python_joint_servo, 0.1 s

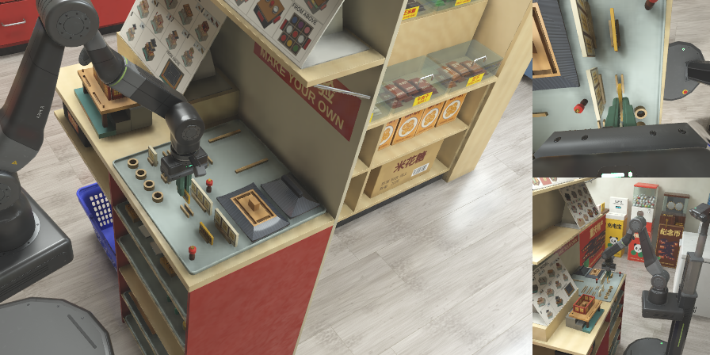R joints 18 36 97 0 46 82, 459 -200 75, 0 0 -100, -98 18 0, 5. Torso joints 487. Base. Camera -240 -1009 1179, 57 44 -69, 70 -70 12
arm.servo_j([0.318, 0.631, 1.701, -0.002, 0.806, 1.431])
arm.gripper.move(0.005)
torso.move(0.487)
base.move(0.000, 0.000, 0.000)

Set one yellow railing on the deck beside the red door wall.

arm.servo_j([0.215, 0.574, 1.732, -0.001, 0.833, 1.542])
arm.gripper.move(0.000)
